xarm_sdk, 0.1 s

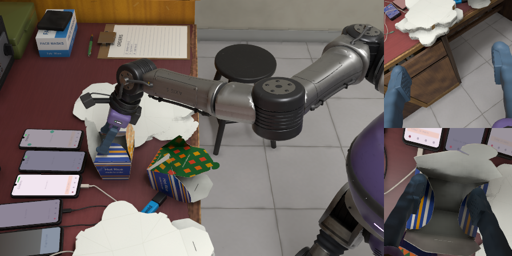R 520 -618 906, 30 -30 -91, -72 -69 0, 53. L 404 90 1075, 30 -83 -48, -94 -35 2, 100. Camera 955 88 1696, -53 -51 -68, -70 71 2
right.set_servo_cartesian([519.7, -617.9, 906.0, -179.9, -25.1, -46.1])
right.set_gripper_position(450)
left.set_servo_cartesian([403.8, 90.1, 1075.4, 178.1, -61.5, -67.9])
left.set_gripper_position(850)

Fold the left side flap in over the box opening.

right.set_servo_cartesian([519.7, -617.9, 899.0, -179.9, -25.1, -46.1])
